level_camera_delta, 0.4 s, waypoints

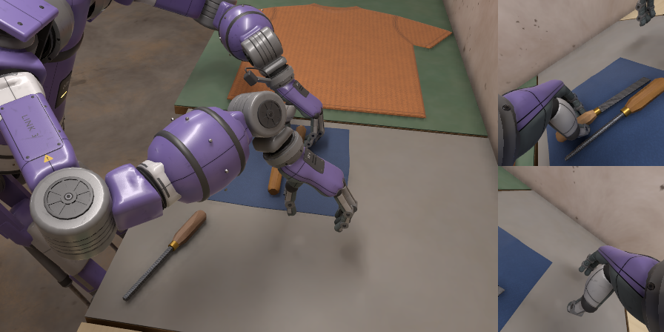R 118 606 634, 0 100 0, 98 0 -18, 65, tips 15 7 124, 21 87 126, 4 87 125, -12 87 122. L 116 664 919, -4 99 -11, -95 0 31, 19, tips 15 -27 124, 21 -61 126, 4 -60 125, -13 -58 122. Base. Camera 1508, 0 62 78, 100 -1 0

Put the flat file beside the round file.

R500500500501499499501t500500500i500501500m500499501r500500500 L500500500500500500506t500504500i500497500m500496500r500496500 B500500500
